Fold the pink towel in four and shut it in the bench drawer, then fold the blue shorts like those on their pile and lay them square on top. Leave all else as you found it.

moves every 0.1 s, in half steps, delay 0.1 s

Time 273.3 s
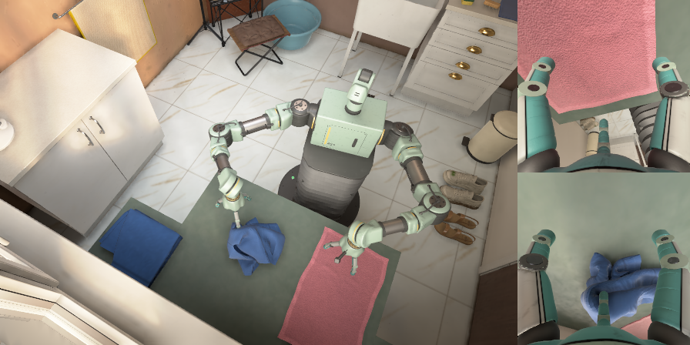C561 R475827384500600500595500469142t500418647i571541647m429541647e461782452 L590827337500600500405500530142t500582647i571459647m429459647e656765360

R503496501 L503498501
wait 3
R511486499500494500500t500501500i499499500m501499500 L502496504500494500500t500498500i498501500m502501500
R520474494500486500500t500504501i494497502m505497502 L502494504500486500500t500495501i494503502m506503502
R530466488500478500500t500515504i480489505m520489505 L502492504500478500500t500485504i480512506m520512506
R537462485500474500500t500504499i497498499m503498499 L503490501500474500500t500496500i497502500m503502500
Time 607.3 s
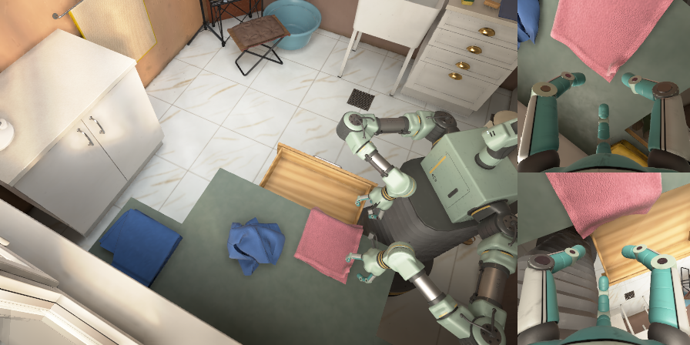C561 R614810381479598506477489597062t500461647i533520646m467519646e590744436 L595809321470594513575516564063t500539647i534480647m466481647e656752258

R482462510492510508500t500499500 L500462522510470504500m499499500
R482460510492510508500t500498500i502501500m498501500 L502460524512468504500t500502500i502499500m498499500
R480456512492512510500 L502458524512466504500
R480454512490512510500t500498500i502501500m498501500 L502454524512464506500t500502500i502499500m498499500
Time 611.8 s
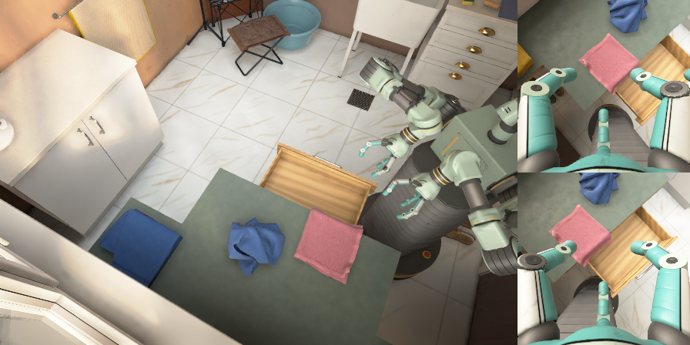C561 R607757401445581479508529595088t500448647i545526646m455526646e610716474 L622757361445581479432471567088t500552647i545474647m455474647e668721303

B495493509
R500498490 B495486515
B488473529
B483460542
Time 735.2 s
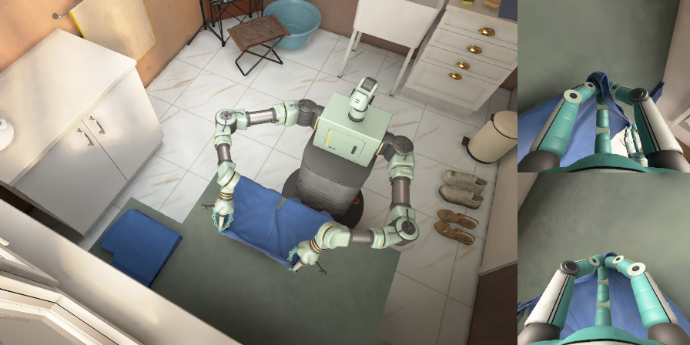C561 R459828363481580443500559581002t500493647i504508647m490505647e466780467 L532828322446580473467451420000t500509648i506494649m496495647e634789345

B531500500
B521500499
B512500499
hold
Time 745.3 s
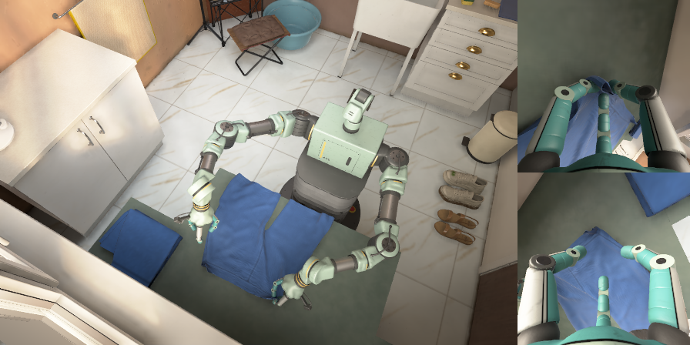C561 R445804351489594468504533594059t500463647i532518646m467519646e468761438 L519840296446579473468450420016t500516647i513492646m486492647e618796335

L513482487t500509500i512494500m492495500
L517480483t500508500m494496500
R505498509 L525478483i504497500
R508498516503500500500m501500500 L527474486t500503500i501499500m497498500
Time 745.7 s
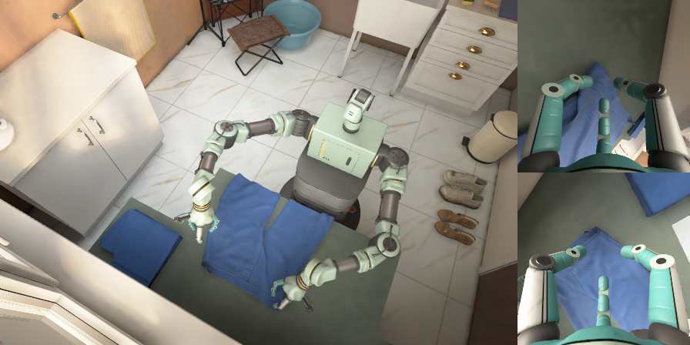C561 R445804352489594468504533594059t500463647i532518646m467519646e468761439 L521837293446579472468450420040t500528647i525486646m476487646e619795335

R510498525504500499500 L531470488t500502500i500499500m498498500
R511498530506500498500 L532466489
R511500532506498498500 L536464487
R512500534506498498500t500501500i499500500 L534464488t500501500i501499500
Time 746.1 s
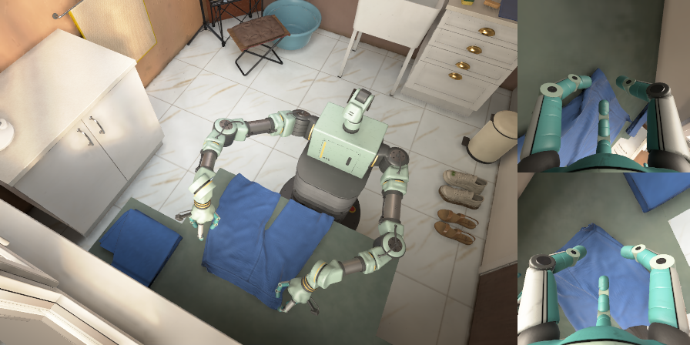C561 R446804355490595470504531595058t500463647i532518646m468519646e467760441 L525833291446579472468450420043t500530647i525485646m474485646e622793334

R512502537506498498500m500499500 L531466490502500499500
R512502540507498499500 L528468493500502497500
R513502541507498499500m501499500 L524468498499504493500
R514502543507498499500t500501500 L523468507501506489500
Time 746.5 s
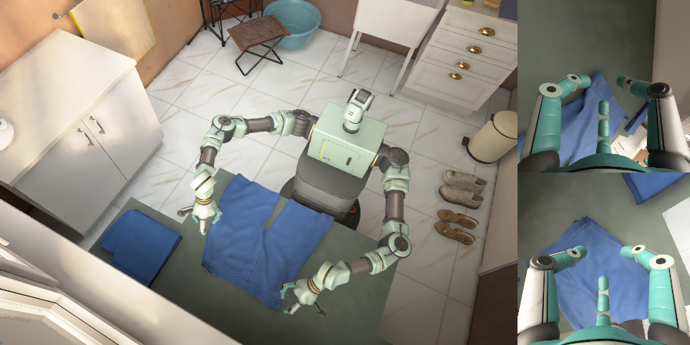C561 R448805362491596473503527596057t500464647i531518646m468518646e466760446 L530828289447580473466451420045t500530647i526485646m474485646e626789333

R515504544509500498500i500499500 L527468517502508483500
R515504544509500498500 L531468526500510482500
R517504546509500498500i499499500m501500500 L536470538501512479500
R517506546507498497500t500501500i500500501 L539468545501512479500m499500500
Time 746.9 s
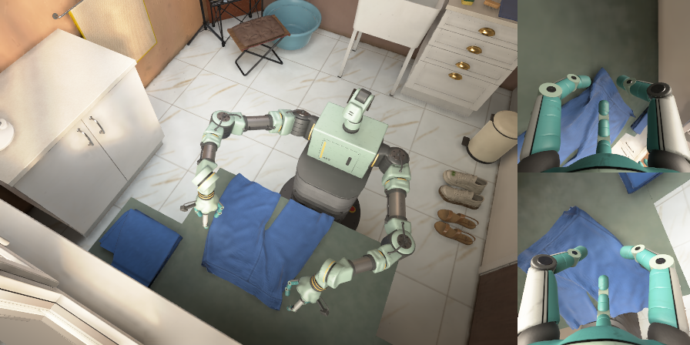C561 R450806368492597477503523597055t500464647i531518646m469518646e464759451 L534823292453585476458454422045t500530647i526485646m474485646e627782333

R518506547507498497500t500504499i495498499m505497499 L543468556501512479500
R518506550510498497500t500501500i499500500m500499500 L545470562501512479500
R518506550509498498500i499500500m500500501 L547474570501512479500
R518508550510498497500t500499500 L548476572501512476500
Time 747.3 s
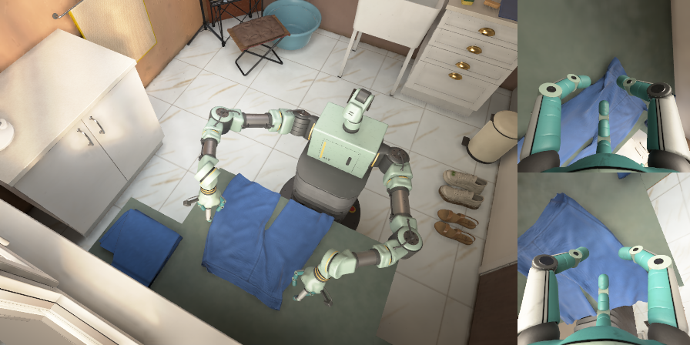C561 R452807376494598482502518598052t500466647i529517646m471517646e463760457 L541819302462590479448460425045t500530647i526485646m473485647e631775333

R519510549510498497500 L548480575501512476500
R520510550510498497500t500501500i499499500m502499499 L545482574501512476500
R520510550509498498500m501499499 L542488571501514479500
R519510552509498498500t500501500m502499499 L540492568503514482500
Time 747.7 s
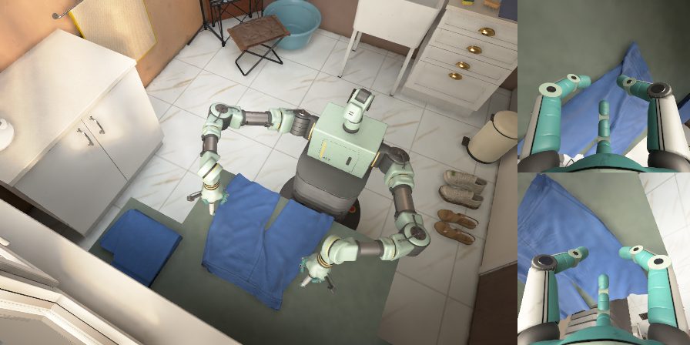C561 R455809383495599486502514599051t500466646i529517647m471517647e462760460 L547817312471594481439467428045t500530647i526485646m473485647e633770333

R520510550509498498500 L539496567505514483500
R520510550509496498500 L537498565504514486500
R520512550 L536500563506514488500
R520512550504496499500i499500500 L536500563507514489500
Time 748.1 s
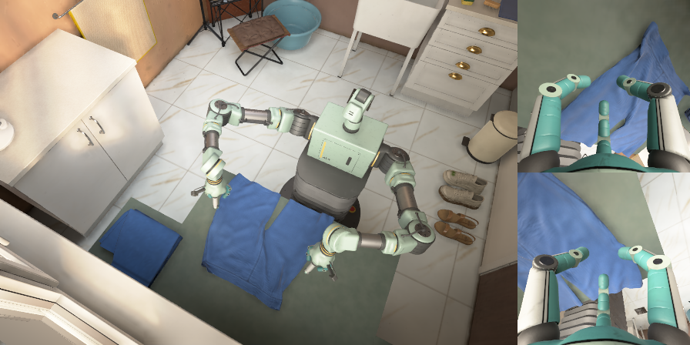C561 R458811391497600491500509600050t500467646i529516647m472516646e461761466 L553816323478596484431474433045t500530647i526485646m473485647e636766334

R519514549504498499500 L536500563507516489500
R521514548504498499500 L536502563505516491500
R519514546504498499500 L533504563505514491500
R519516546504498499500i499499500 L532506562505514491500
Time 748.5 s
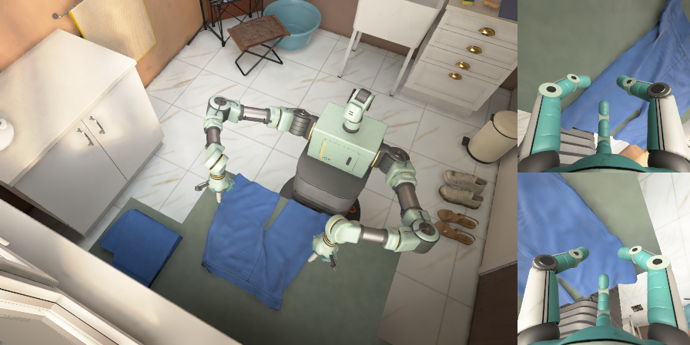C561 R460814399497600493499507600049t500467646i528516647m472516646e460763473 L559817333483598489424480438045t500530647i526485646m473485647e639765334

R519516546504496499500t500504499i495497498m504498499 L532506562505514491500
R519518546t500500501i500499500m499500500 L532506559505514491500
R520516543503496497500t500504499i496497499m504498499 L532508559505512491500
R518516542503498497500t500500501i501501501m499500501 L529510559505512491500
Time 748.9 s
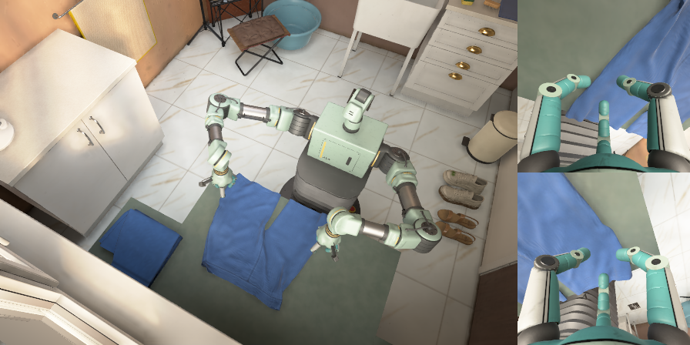C561 R463818407498600495497505600045t500469647i526515646m473515646e459766480 L564818344488599493418486444045t500530647i526485646m473485647e641764335

R517516540504498499500i502501501 L528512557505512491500
R519516539504498499500 L527512555505512491500
R517516537504498499500t500499500 L526512554504512492500
R516516536 L524514552504512492500
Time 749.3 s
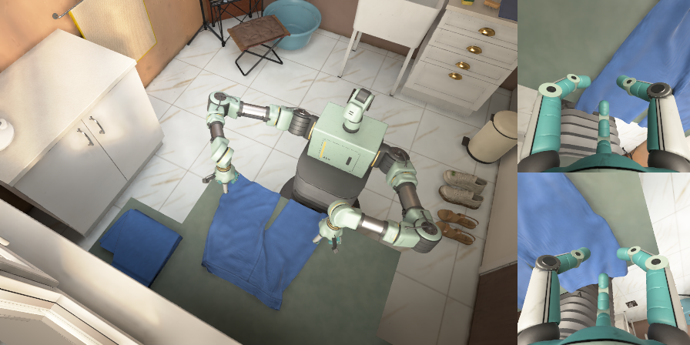C561 R466821414499600497496503600046t500469647i527515647m473515647e459769485 L568821353493600496414492449045t500530647i526485646m473485647e640764334

R515514534503498500500e501510520 L522514549504510492500
R515514531503498500500e502504522 L522516546504510492500
R516512529t500501500e501508517 L520516543503508495500
R514512527503498497500e501508517 L520516540503508495500
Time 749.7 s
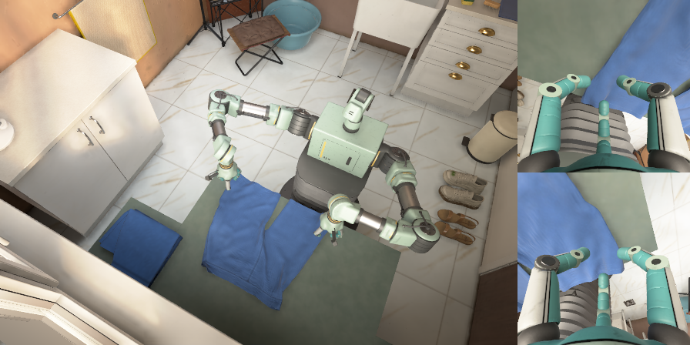C561 R468823418499600499495501600047t500468647i527515647m473515647e459770488 L571823359497600498411496454045t500530647i526485646m473485647e639764334

R513512526 L517514537503508495500
R510510522 L515512534503508495500
R508506516 L512508524
L507504515
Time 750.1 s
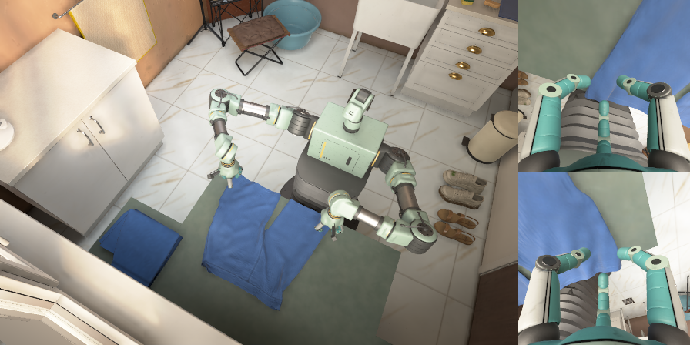C561 R469826422500600500494500600046t500469647i527515647m473515647e459772491 L574826365499600500409499458045t500530647i526485646m473485647e637766334

hold
hold
L503498500
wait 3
L504498499
hold
L504498499
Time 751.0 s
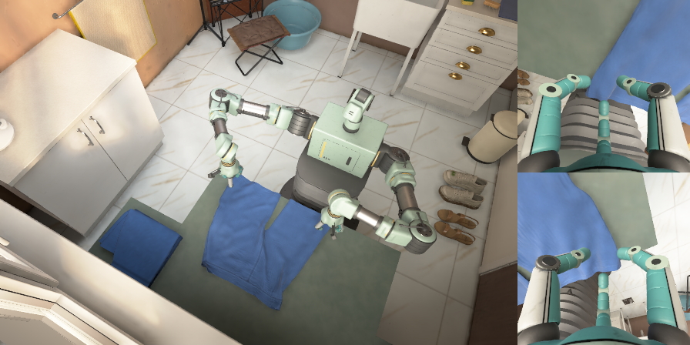C561 R470826423500600500494500600046t500469647i527515647m473515647e459772492 L574826366500600500409500458045t500530647i526485646m473485647e637766334

hold
hold
R503504503 L504504502
R502512506 L507512505
R502520512501502502500 L508522507
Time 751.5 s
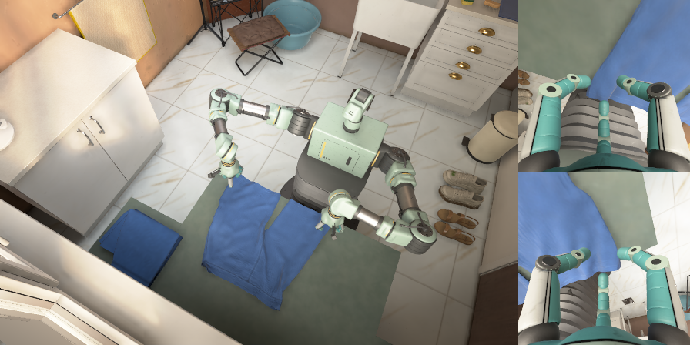C561 R470826423500600500494500600046t500469647i527515647m473515647e459773493 L574826366500600500409500458045t500530647i526485646m473485647e637767334

R500524513 L509526508
R500530513 L509530508
R502532512500502500500 L509532508
R502536512500504500500 L508536507
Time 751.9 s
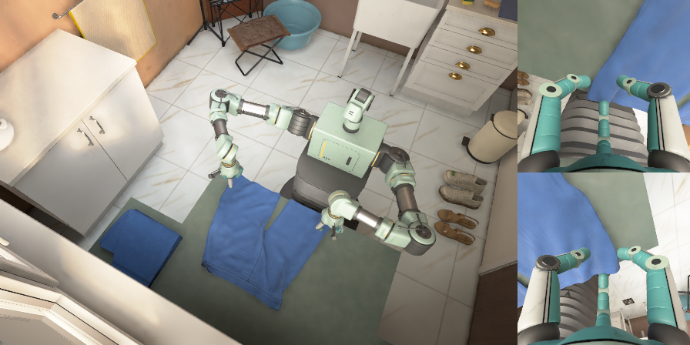C561 R469830424500600500495500600046t500469647i527515647m473515647e459775494 L575830367500600500409500458045t500530647i526485646m473485647e637769333

R502536509 L508538507
R502538506500504500500 L505538503
R501536502 L504536502
R501534502 L503534500
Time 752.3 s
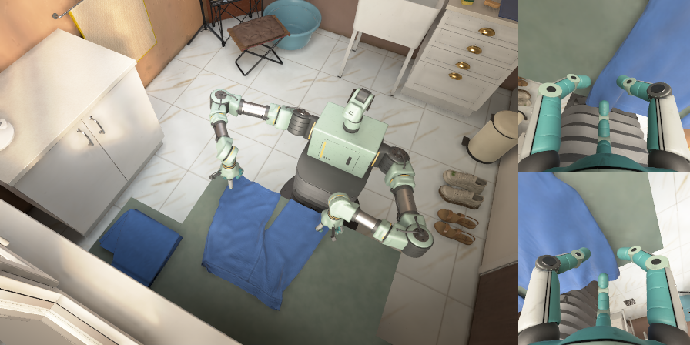C561 R469836426500600500497500600046t500469647i527515647m473515647e459777495 L576836368500600500409500458045t500530647i526485646m473485647e637773333

R503532500 L503532500
R504528502 L504530502
R503524500 L504524502
L501516502
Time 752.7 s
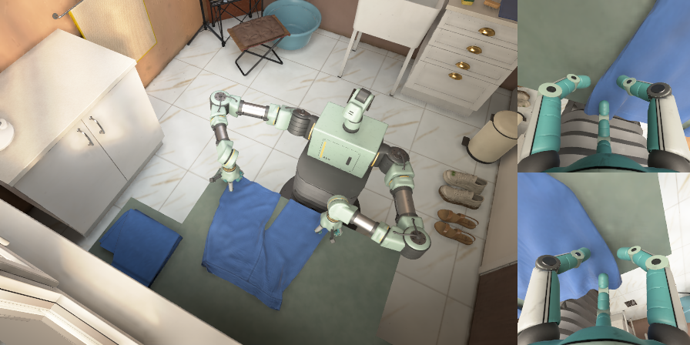C561 R469842426500600500497500600046t500469647i527515647m473515647e459779495 L576842368500600500409500458045t500530647i526485646m473485647e637777332

hold
L503502500m500499500
Lt500501500
Rm501500500
Rt500499500
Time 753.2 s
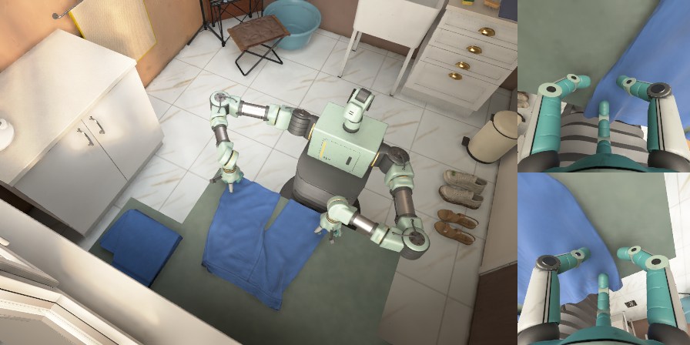C561 R469844426500600500497500600046t500469647i527515647m473515647e459780495 L576844368500600500409500458045t500530646i526485646m473485646e637779332

hold
Lm500499501
R501498502
hold
Lt500501501
hold
Rm500501500
Lt500502500
hold
Rt500505500i495498500m504498500 Lt500495500i497502500m505502500
Lt500495500
Rt500505500i495497500m504497500 Lt500495500i497502500
Rt500506500i495497500m504497500 Lt500494500i496502501m504503500
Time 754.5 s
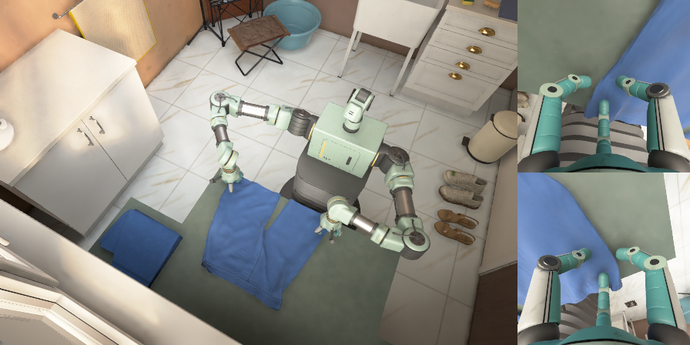C561 R469844426500600500497500600039t500472647i524514647m476514647e459780495 L576844368499600500409500458040t500528647i524486646m477486647e637779332

R503498500t500506500i495497500m504497500 Lm504503500
Rt500506500i495497500m504497500 Lt500494500i496502500m504503500
Rt500506500i495497500m505497500 Lt500493500i495503500m505503500
Rt500506500i495497500m505497500 Lt500498499i495503500m505503500
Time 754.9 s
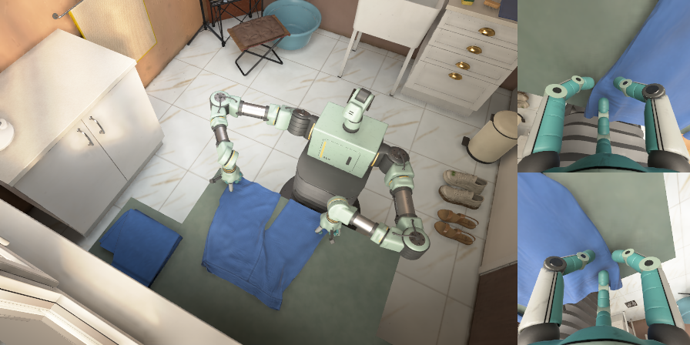C561 R469844426500600500497500600029t500478647i518511647m479512647e459780495 L576844368499600500409499458032t500524648i520488647m480488647e637779332

Rt500507499i495497499m505497499 L504502502i495503500m505503500
Rt500507499i494497499m505497499 Li495503500m505504500
Rt500507499i494497499m505497499 Li495503499m506504499
Rt500506499m504498500 Li495503500m506504499
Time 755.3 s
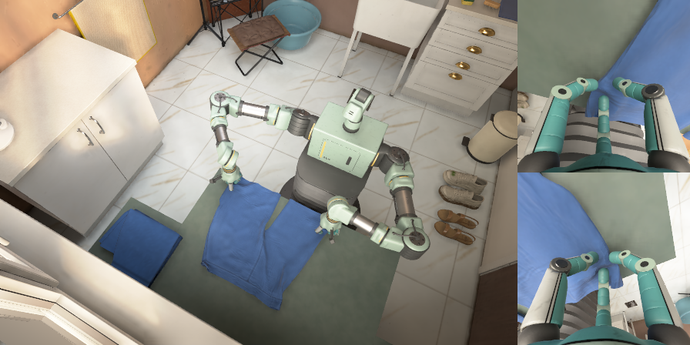C561 R469844426500600500497500600018t500484647i515509647m485509646e459780495 L576844368499600500409500458024t500524647i514491647m483490648e637779332

Rt500506499i494496499m504498500 Li495503500m501501499
Rt500502499i498499499m504498500 Li495503500
Rm505497500 Li494503499
Rm505497500 Li494503499
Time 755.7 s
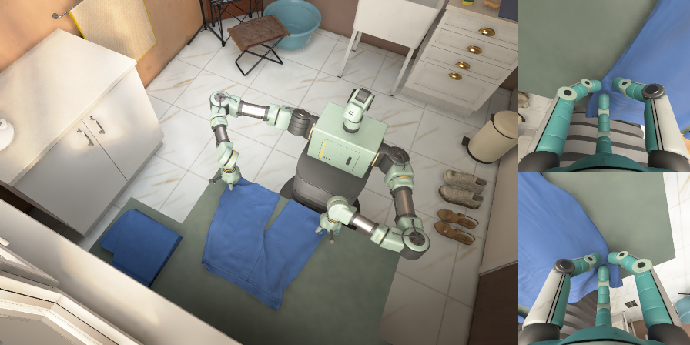C561 R469844426500600500497500600012t500487647i513508648m488507647e459780495 L576844368499600500409500458019t500523647i510495648m486492646e637779332

Rm505497499 Li494503499
Rm506497499 Li494503499
Rm506497499 Li493503499
Rm506497499 Li493502499
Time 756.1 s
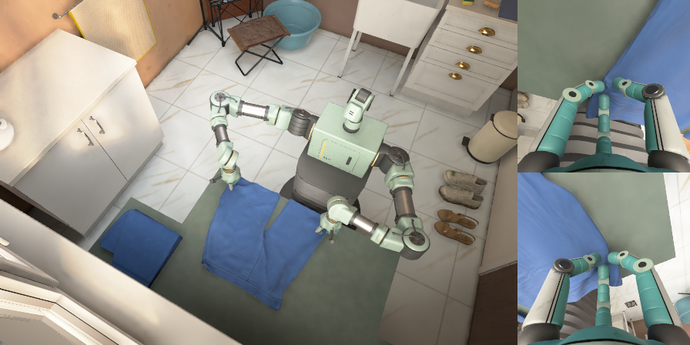C561 R469844426500600500497500600010t500487647i514508647m491505647e459780495 L576844368499600500409499458016t500523647i507498648m485492646e637779332

Ri497499499m503498498 Lt500489496i485507490m513507493
Rt500512494i484491491m516491489 Lt500478490i474513478m526514483
Rt500523487i472484480m528484477 Lt500471483i469517466m533518472
Rt500529481i466481470m534480467 Lt500475485i472514472m529517476
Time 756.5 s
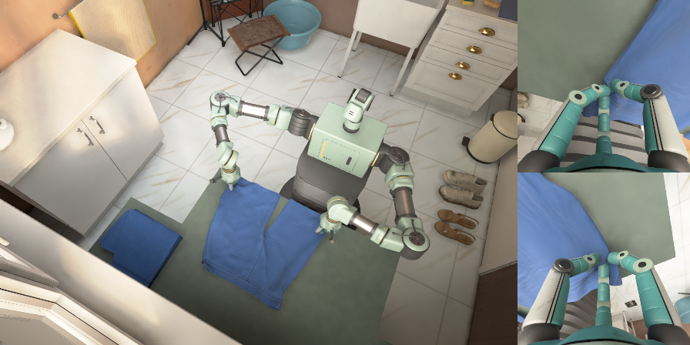C561 R469844426500600500497500600004t500488646i511505646m495504646e459780495 L576844368499600500409500458005t500517645i496504642m493494643e637779332

Li478511477m523519478
Ri468483472 Lt500484491i497501500m511515488
Li504497510m500508500
Lt500489494m499507503
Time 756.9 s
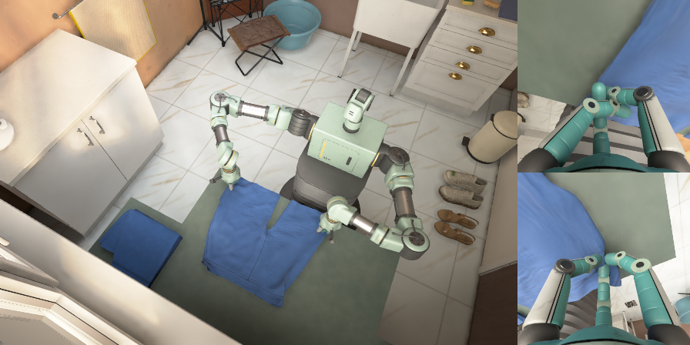C561 R469844425500600500497500600002t500489646i510504645m495503646e459780495 L576844368500600500409500458019t500502639i473518619m518503626e636779332

Lt500485492i502496507m504509500
Lt500482491i500496503m506510497
Lt500481489m508512493
Lt500483489i499496501m508512491
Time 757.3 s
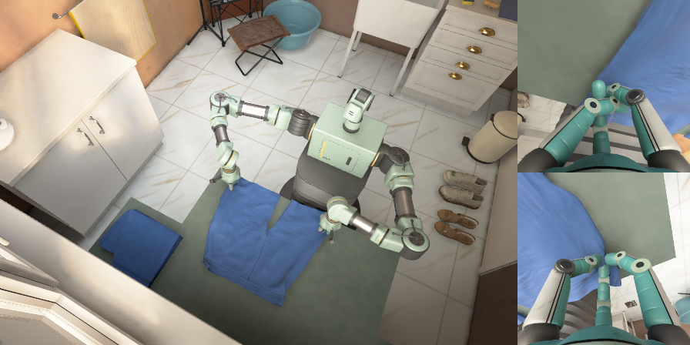C561 R469844425500600500497500600002t500489646i510504645m495503646e459780495 L576844368500600500409500458021t500497640i475519623m520504631e636779332

Lm508513490
Lm508513489
Lm508514487
Rm532481469
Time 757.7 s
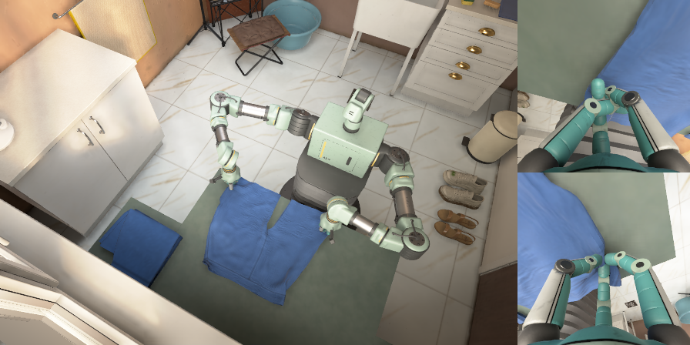C561 R469844425500600500497500600002t500489646i510504645m495503646e459780495 L576844368500600500409500458024t500494640i474518622m521503632e637779332

Lt500487490i500496503
hold
hold
Lm508514487
Lt500486490
hold
Lt500486489i501496503
hold
Lt500487490
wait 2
L503484500
L503468500t500488491i502496504m509512488
L501456502t500495497i510492511m501507496
L501452502t500501502i520486519m490501506
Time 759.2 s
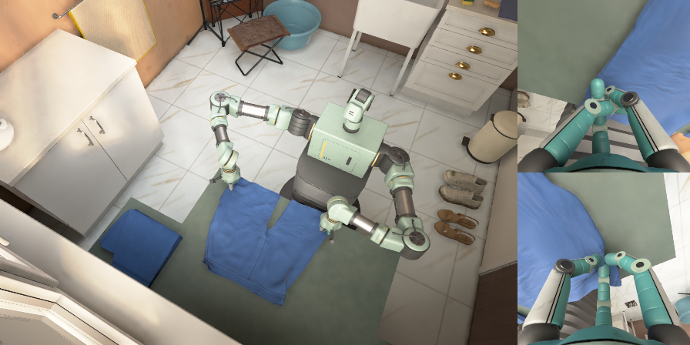C561 R469844425500600500497500600002t500489646i510504645m495503646e459780495 L577842368500600500409500458024t500493639i474518622m521502633e637776332

L504454499t500517507i532479523m472491513
L507458499t500512505i529481523m477495512
L510464497t500512503i525483516m476495509
L510468497t500500499i517489512m492502504
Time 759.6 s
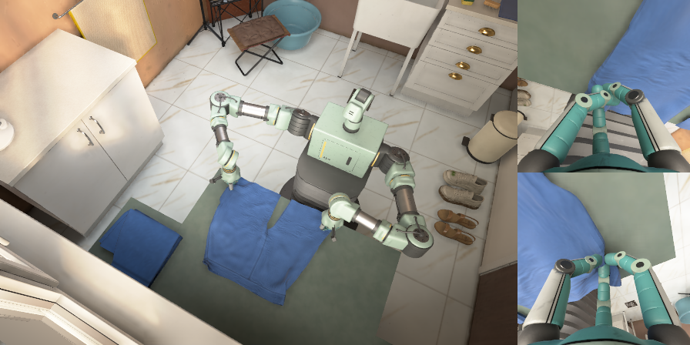C561 R469844425500600500497500600002t500489646i510504645m495503646e459780495 L577835368500600500409500458003t500508647i489506636m500493645e638772333

L510476497t500504500i523488510m491498501
L507482497t500498499i514493509m499504500
L506490498t500506499i519490507m494500499
Lt500514499i518490502m487496499
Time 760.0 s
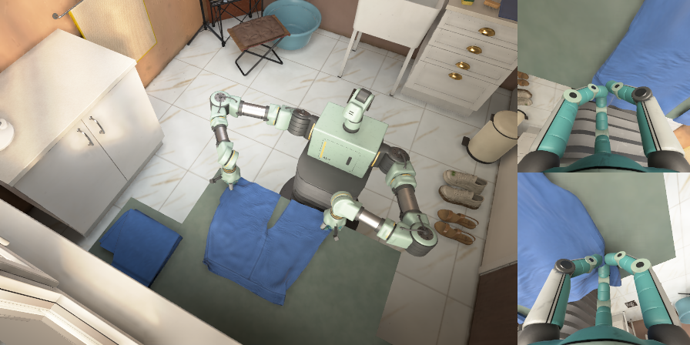C561 R469844426500600500497500600002t500489646i510504645m495503646e459780495 L578832367500600500409500458004t500512647i504497644m491491647e639770333

Lt500522500i522488501m480491500
Lt500521500i520489500m480490500
hold
hold
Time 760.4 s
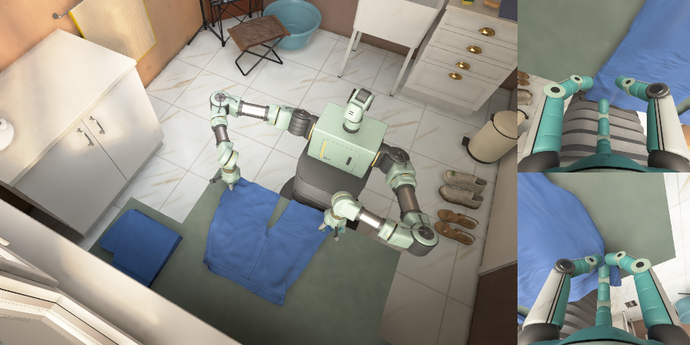C561 R469844425500600500497500600002t500489646i510504645m495503646e459780495 L578831367500600500409500458045t500531647i526485647m474485647e640770333

hold
Lm499500500
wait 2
L500504503t500501500i501499500m499499500
L495510504t500503500i503498500m497498500
